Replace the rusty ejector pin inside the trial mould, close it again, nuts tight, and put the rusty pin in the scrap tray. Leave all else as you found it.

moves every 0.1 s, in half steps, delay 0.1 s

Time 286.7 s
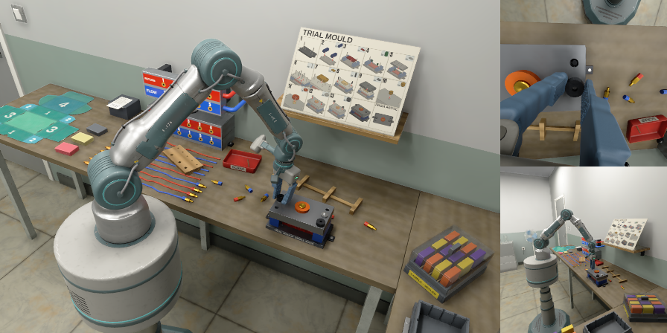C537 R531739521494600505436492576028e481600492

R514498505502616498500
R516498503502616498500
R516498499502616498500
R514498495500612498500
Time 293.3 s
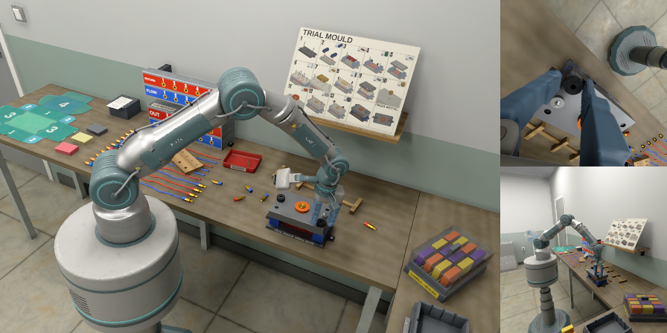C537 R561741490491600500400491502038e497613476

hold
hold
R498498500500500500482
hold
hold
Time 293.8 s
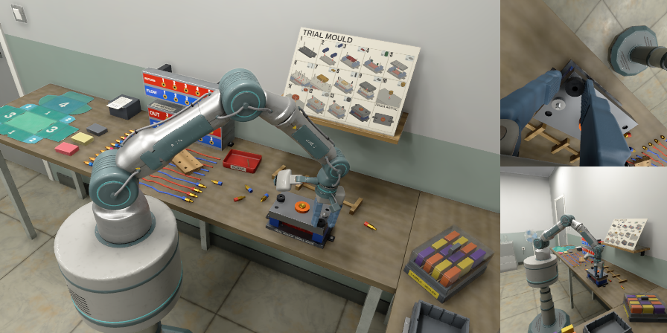C537 R562742490491600500400491502038e497613476

hold
hold
hold
hold
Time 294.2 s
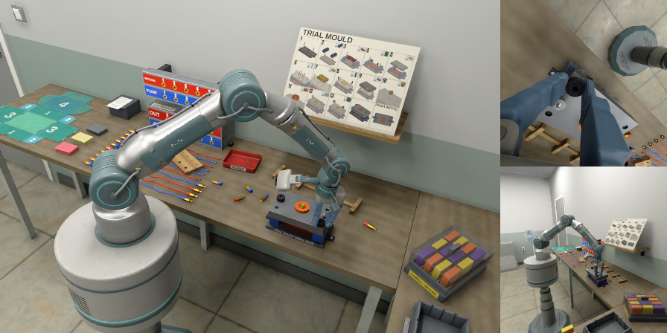C537 R562742490491600500400491502027e497614476

hold
R498480500500488498490
R498464500500472498500
R498460502500458500500
R503468508500452500500
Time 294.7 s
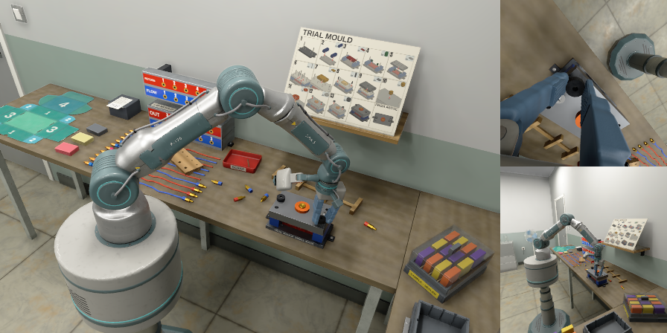C537 R562737490491600499401491488027e496611476

R511480515500448500500
R513490521498446500500
R514496525498446500500
R514498525500450500500
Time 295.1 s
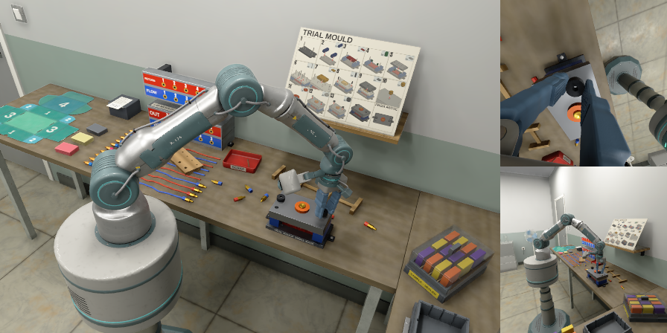C537 R565734493492600495414490451027e495611478

R513504519500464498500
R509510513500480498500
R503508508500492498500
hold
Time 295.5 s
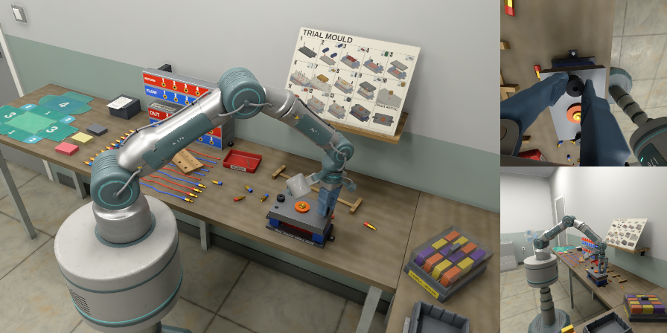C537 R568736497493600493427490432027e497615482

R496496500502500500500
hold
hold
hold
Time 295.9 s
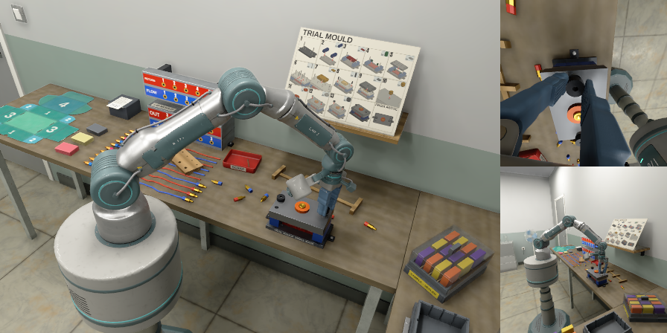C537 R568736497493600494428491432027e497615482

hold
R498498500
R498500498
R498502498500498498500
R498504498
R498504500
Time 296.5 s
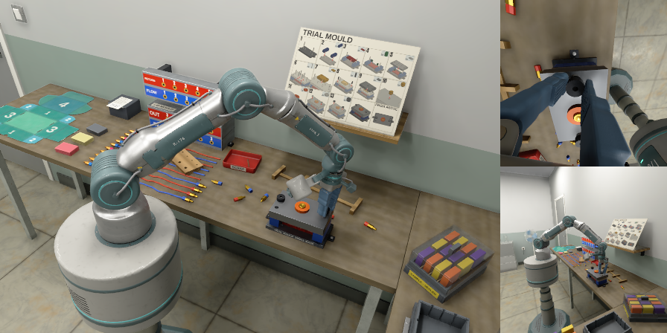C537 R568737497494600494428491431027e497615482

R496504500
R496502500
hold
hold
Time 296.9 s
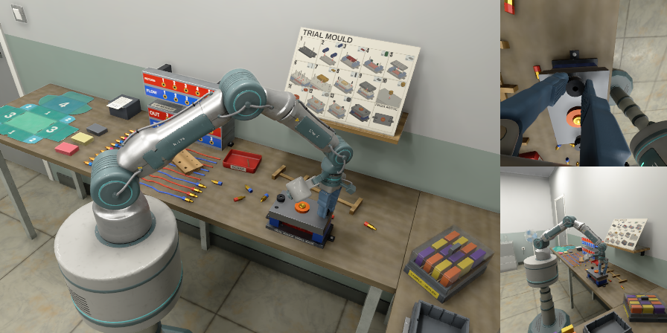C537 R568739497494600494428492431027e497616482

R494496504500546500500
R491496511500592500500
R491496513500610500500
R495496514500610500500
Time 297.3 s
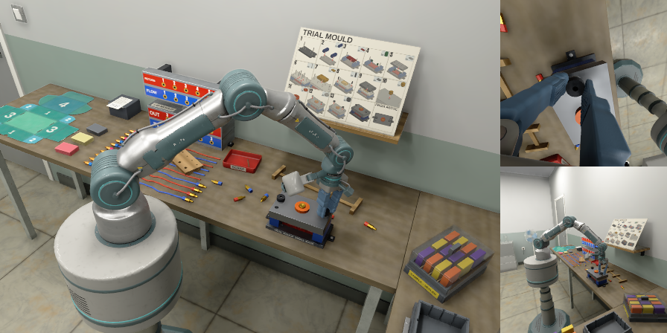C537 R567739498492600496409491459027e498616482

R497496514502610500500
R501496514502610500500
R503496514502610500500
R507496512502610500500
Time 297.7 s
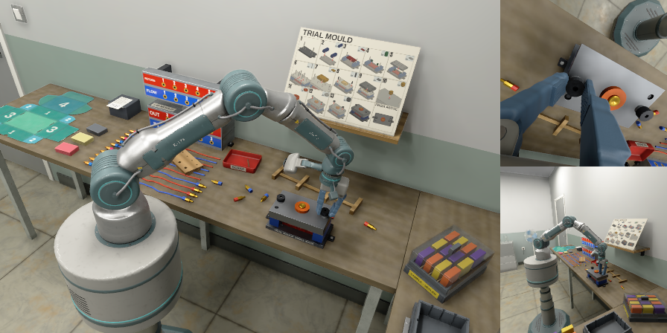C537 R567739501492600503408491539027e498616481

R509496509502610500500
R511496507502610500500
R510496505502608500500
R512496501502608500500
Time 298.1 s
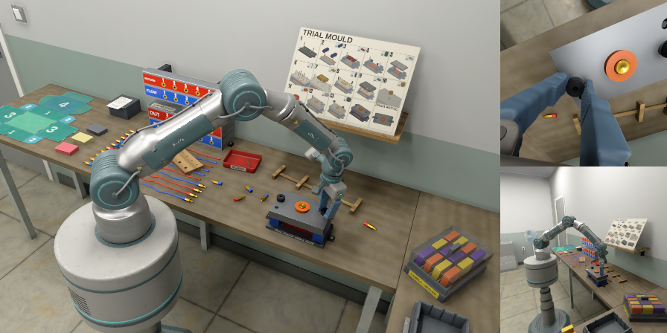C537 R569739503496600507457492590027e497616480

R512496499502610500500
R512496495502610498500
R510496493502610498500
R509496489500610498500
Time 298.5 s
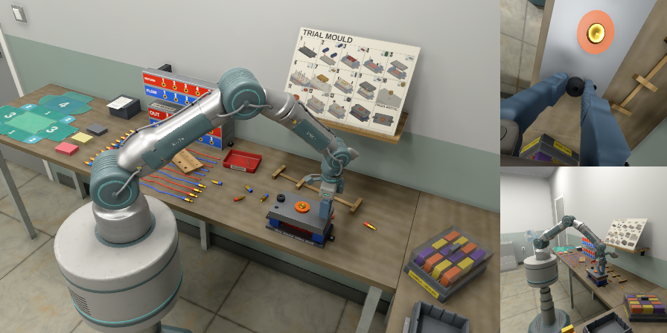C537 R572739503503600508546492588027e497614480

R507496487500610498500
R505496486500610498500
R501496486500610498500
R499496484500610498500
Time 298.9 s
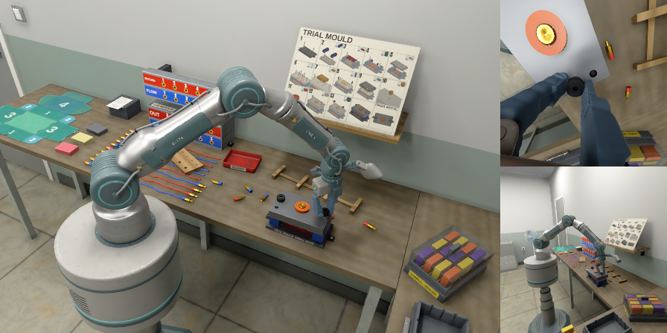C537 R574739501508600503596492526027e496614481

R495496484500610498500
R493496486500606498500
R493496488500582498500
R493496492498554500514
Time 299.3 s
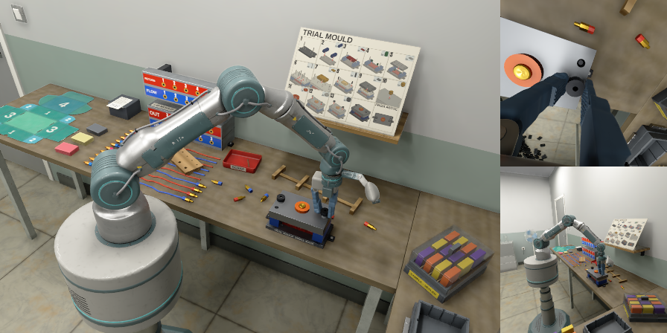C537 R574739498507600496585492447027e496614482

R498496494498528500500
R502496494500500498500
R506496500500450498500
R509498509498406500500
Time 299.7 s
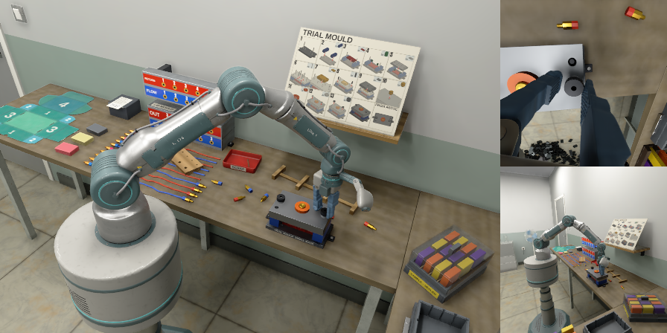C537 R573739497506600494569492428036e497614481

R507498518498384500500
R501498522500380500500
R495496520502380500500
R491496519502382500500
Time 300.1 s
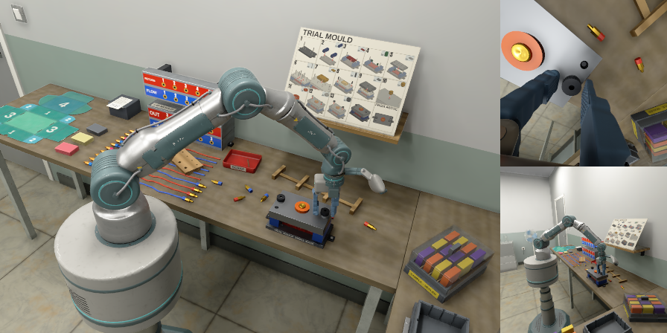C537 R576739500508600499600492499041e497615481

R487496517502382500500
R485496517502382500500
R481496513502382500500
R478498507502380500500
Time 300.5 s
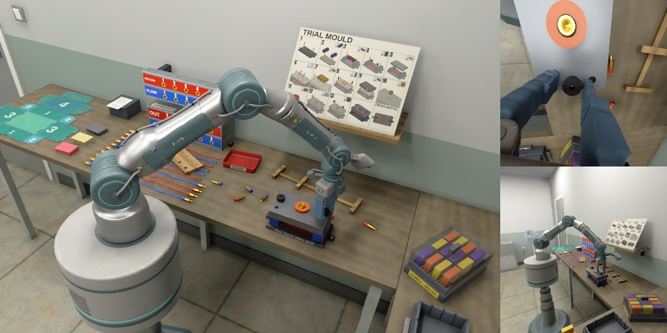C537 R574739504505600506563492577041e497615481

R476498504502380500500
R476498500500382500500
R478496493500382500500
R479496489500382502500
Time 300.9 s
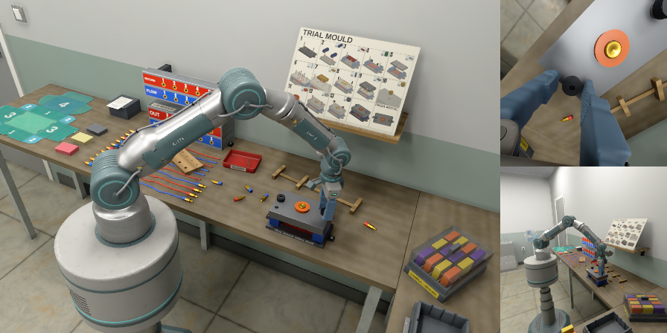C537 R569739505499600508480492598041e497615481

R481496485500382502500
R485498485500382500500
R489498483500382500500
R493498480498382500500
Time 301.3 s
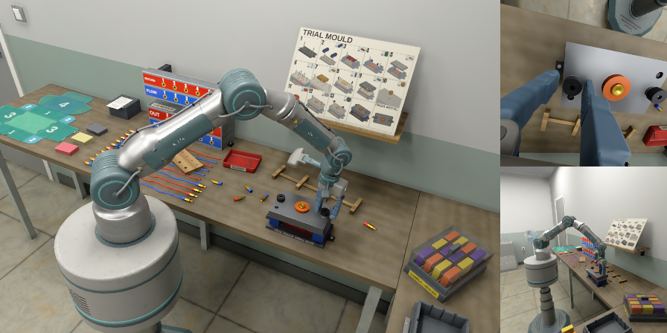C537 R566739502493600504412491546041e497615481

R497496478498382500500
R501496480498382500500
R507496482498382500500
R511498483498382500500
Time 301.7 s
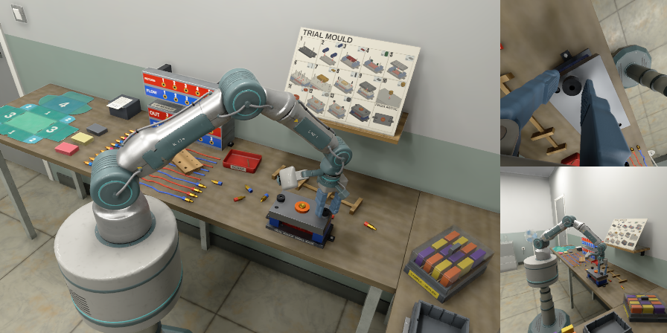C537 R566739498492600497409491460041e497615481

R513498487498382500500
R513498491500386498500
R510496497500412498500
R506496502498446498477
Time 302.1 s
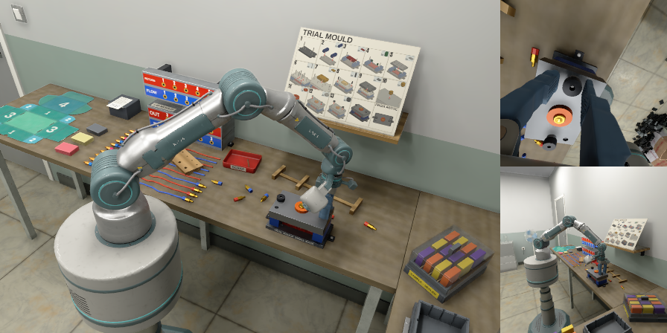C537 R569739495497600492472492404041e497615481

R502496506498474498500
R498498506
hold
hold
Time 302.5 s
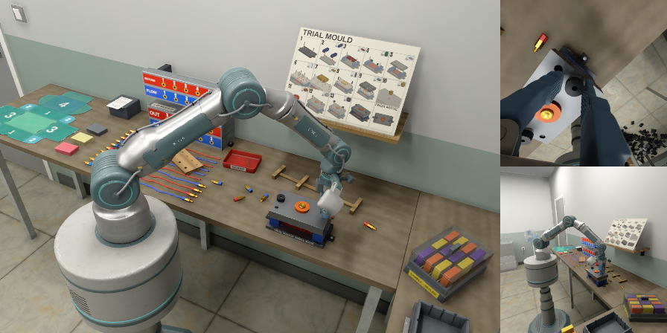C537 R570739496500600491498491400035e497615482

hold
hold
hold
R490496501502550500500
R484496503502600500500
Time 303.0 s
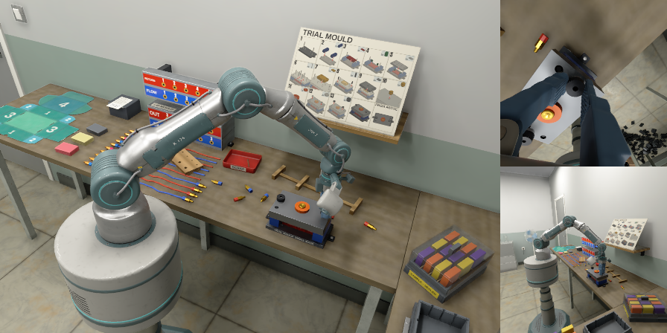C537 R570739496500600491498491400027e497615483

R484496505502618500500
R485496509502618500500
R487496511502618500500
R491496513502618500500
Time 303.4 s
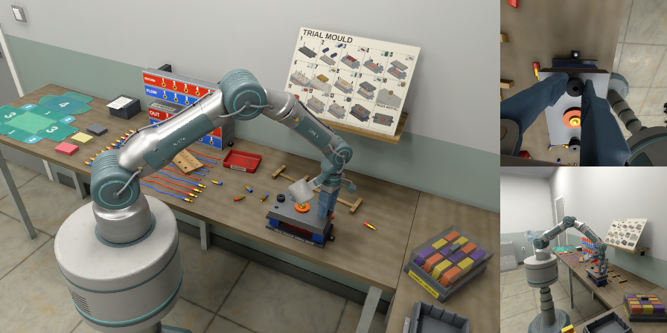C537 R568739497494600493426491433027e497616482

R493496515502618500500
R497496514502618500500
R501496514502618500500
R503496514502618500500
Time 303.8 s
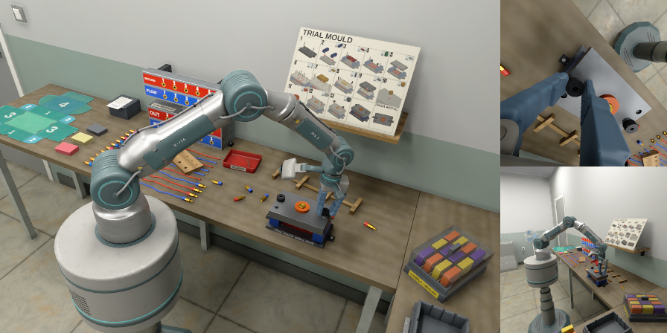C537 R567739500491600499400491504027e498617481

R507496512502618500500
R509496511502618498500
R511496507502618498500
R512496505502618498500
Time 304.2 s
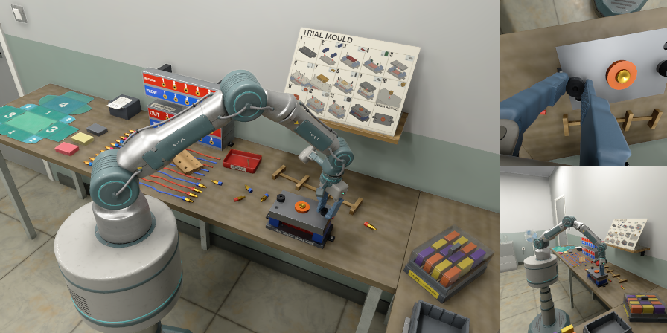C537 R568739503494600506440491580027e498616480

R512496501500618498500
R514496497500618498500
R512496493500618498500
R509496491500618498500
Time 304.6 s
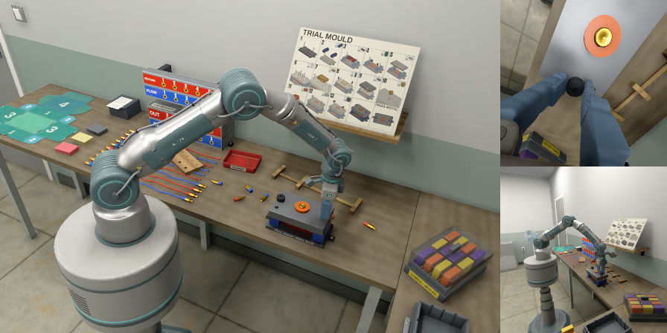C537 R572739503502600508535492593027e497615480

R507496487500618498500
R505496486500620498500
R501496484500620498500
R499496484498618500500
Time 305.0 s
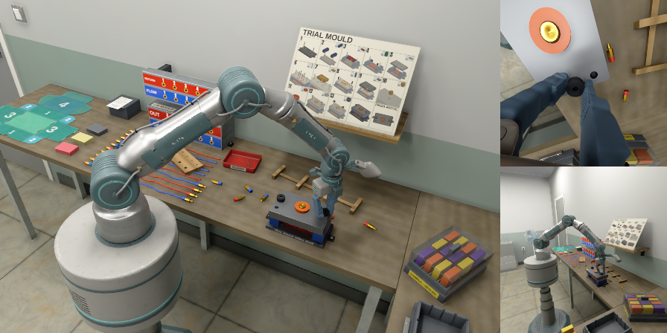C537 R574739501508600503594491532027e496614481

R495496484498618500500
R493496484500614498500
R491496489500586500500
R493496492498554500514
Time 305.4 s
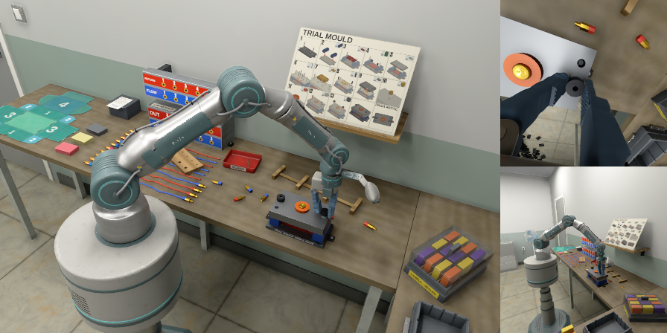C537 R574739498508600496585492448027e496614482

R498496494498528500500
R502496494500500500500
R508496499500450500500
R512496505498406498500
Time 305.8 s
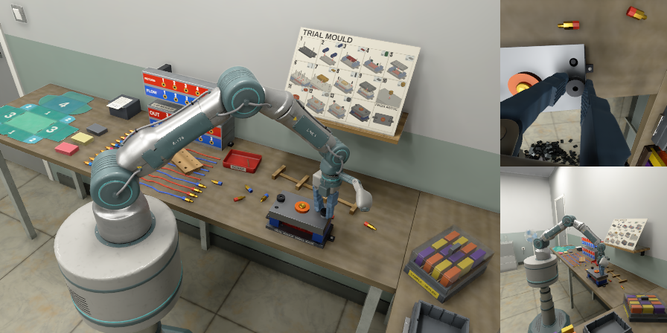C537 R573739497506600494570492429027e497615482

R507498516498384498500
R501498522500380500500
R495496522502380500500
R491496519502382500500
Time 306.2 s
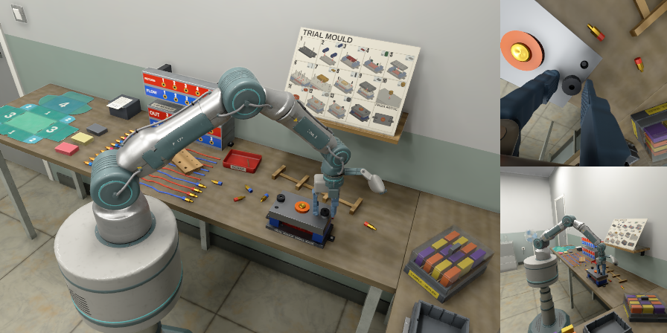C537 R576739500509600500600491499041e497615481

R487496517500382500500
R483498515500380500500
R481498513502380500500
R479496509502382500500
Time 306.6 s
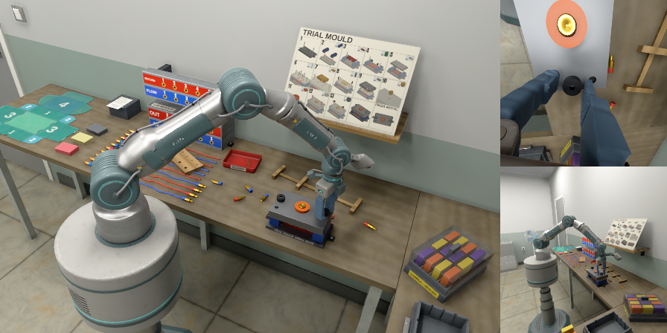C537 R574739503506600505571492570041e497615481

R478496503502382500500
R476496500500382500500
R478498493500382502500
R479498491500382502500
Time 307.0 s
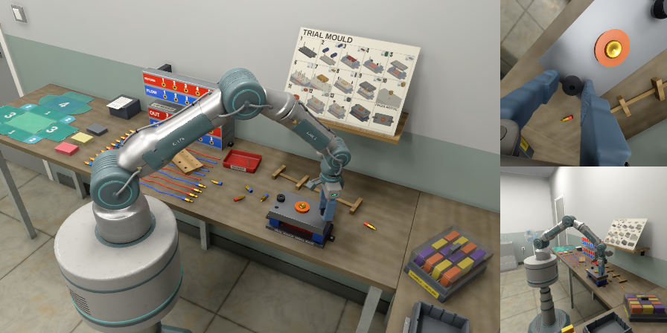C537 R570739505499600508480492598041e497615481

R481498485500382502500
R483496483500382500500
R489496481500382500500
R493496480498380500500
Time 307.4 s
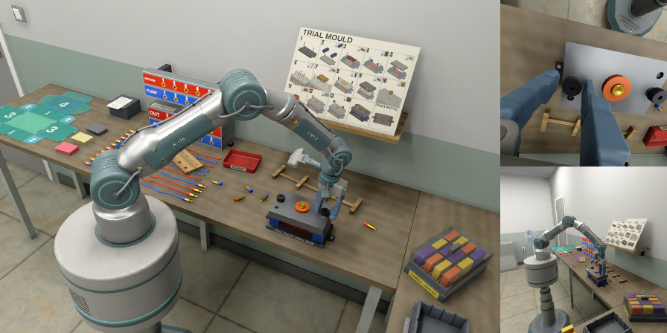C537 R566739503493600505417491555041e497615481

R499498480498382500500
R503498480498382500500
R505498482498382500500
R509496483498382500500
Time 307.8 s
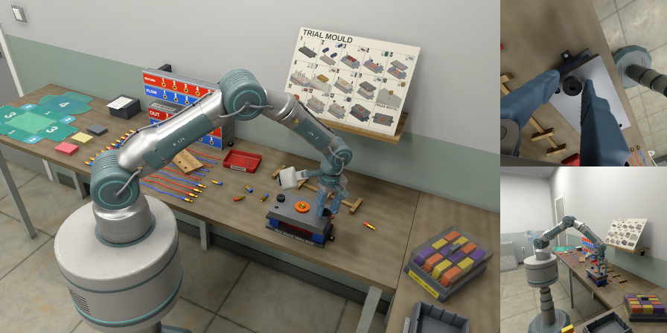C537 R566739498492600497409491460041e497616481

R513496487500382500500
R515496491500388498500
R512498497498414498500
R506496504498444498477
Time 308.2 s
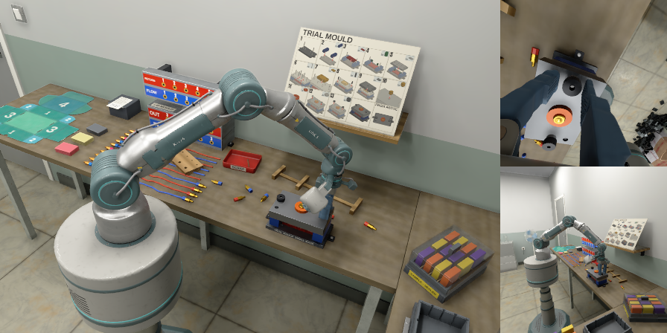C537 R569739495496600493463492408041e497616481

R500496506500474500500
R498496504
R498498502500500498500
hold
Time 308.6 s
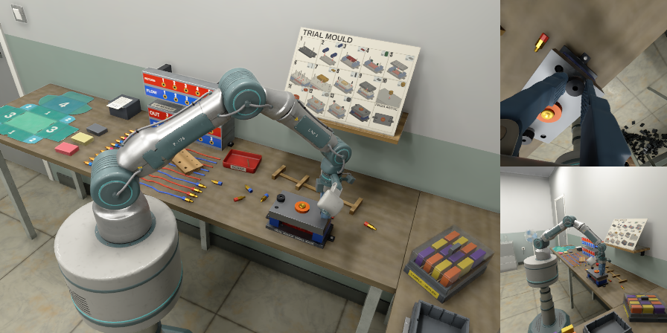C537 R570739496499600491498491400027e497616482

hold
hold
hold
R492496501500550500500
R486498503500600500500
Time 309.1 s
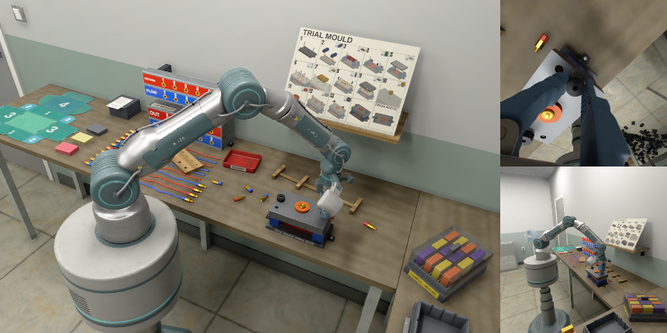C537 R570739496500600491498491400027e497616482

R484498505500618500500
R485498509500620500500
R489498511500620500500
R491498513502620500500
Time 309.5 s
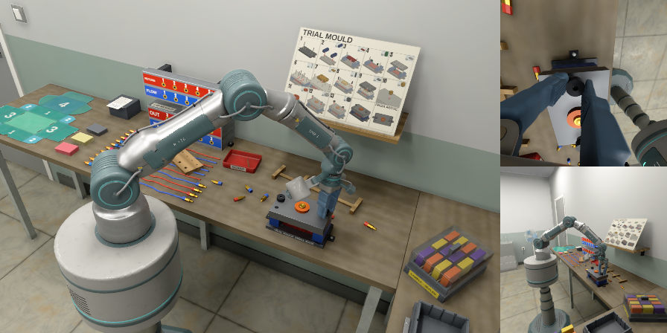C537 R568739497494600493427491432027e498617482

R493498515502618500500
R497498514500618500500
R501498514502618500500
R503498514502618500500
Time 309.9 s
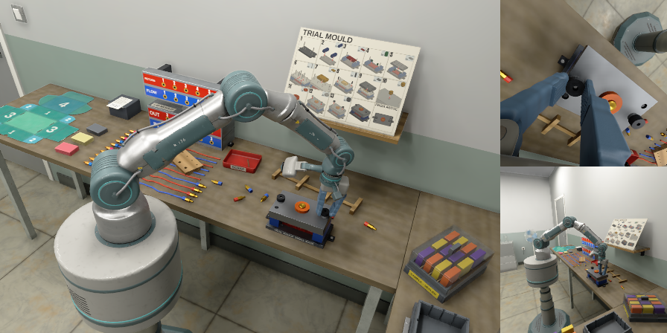C537 R567739501491600501404491525027e498617481

R507498512500618500500
R509498509502620498500
R511498507502620498500
R512498503502618498500
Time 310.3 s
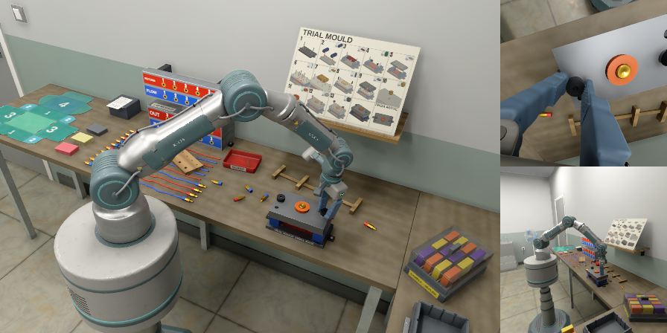C537 R569739503496600508460491591027e498616480

R512498501500618500500
R512498497500618500500
R512498493500618498500
R509498491500618498500
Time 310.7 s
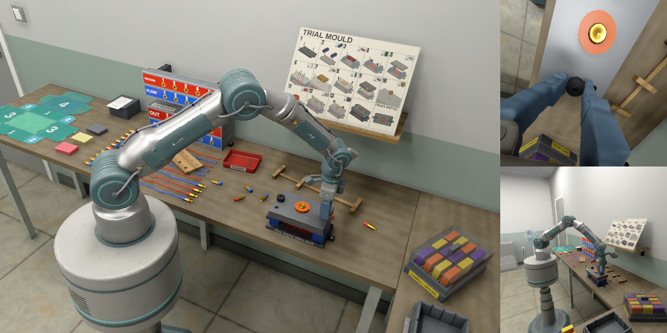C537 R572739503503600508545492589027e497615480

R507498489500618498500
R505498488500618498500
R501498486500618498500
R499498484498618498500
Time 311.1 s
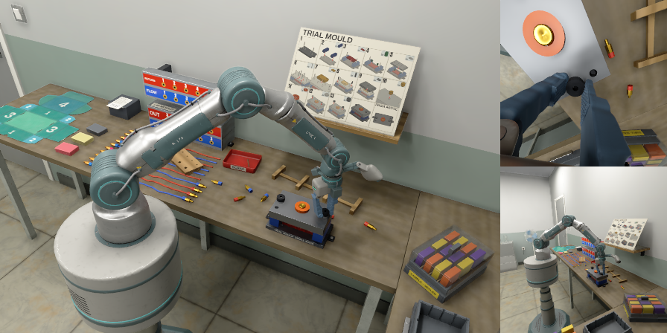C537 R574739501508600503594492532027e497614481

R495498484498620498500
R493498486498614498500
R493496490498586498500
R493496492498556500514
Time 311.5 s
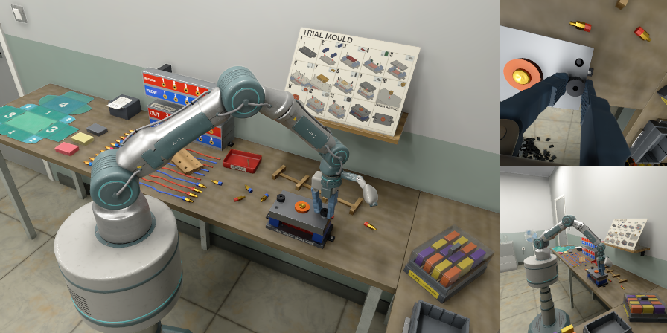C537 R573739498507600496580492441027e496614482

R498496494498528500500
R502496496498500498500
R508498501500450498500
R509498509500404500500
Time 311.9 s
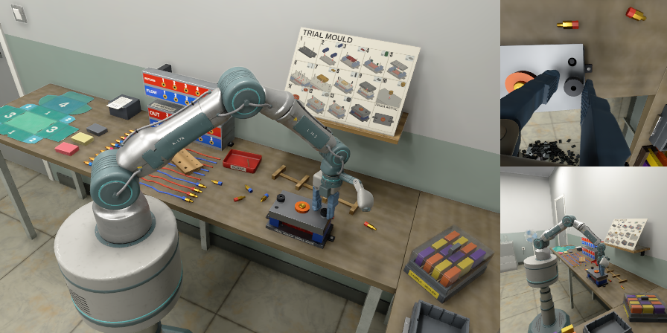C537 R574739497507600494573491432041e497615482

R507496516500384500500
R501496520500382498500
R495496520500382498500
R491496519500382500500
